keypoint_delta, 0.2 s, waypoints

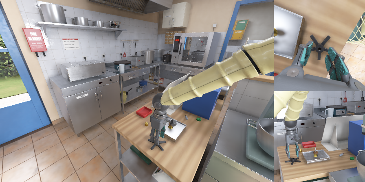R 117 498 449, 0 100 0, -63 0 -77, 50. Base. Camera 552, 0 42 91, 100 0 0

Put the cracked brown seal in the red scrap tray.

R509459510 B500500500
